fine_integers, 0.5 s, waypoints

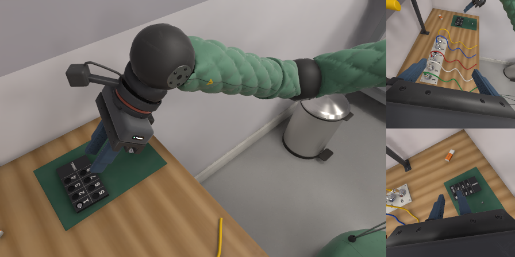R 945 -14 142, 54 31 -78, 50 -87 0, 30. L 602 372 261, 61 -47 -64, -68 -72 -11, 110. Camera 773 230 527, 3 -64 -76, -100 -8 3
94511,-1440,14166,-27189,-7297,-9519,2985,60195,37212,26054,24533,-10463,12032,11000

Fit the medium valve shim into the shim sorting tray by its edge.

done
